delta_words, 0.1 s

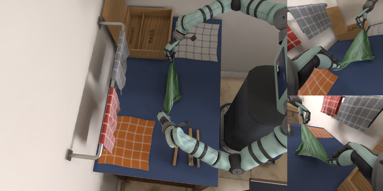R 35 1249 724, 2 89 -45, -91 -17 -38, 0, tips 14 35 105, 19 42 106, 3 38 105. L -7 1247 407, 11 91 40, 72 20 -66, 0, tips 12 -37 105, 18 -43 106, 2 -39 106. Base. Camera 1364, -8 92 38, 100 9 0

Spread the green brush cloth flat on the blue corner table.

R up 2 away 3t501520492i497487494m501495497 L left 1 up 2 near 4t502480492i498516493m502507496 B500500500
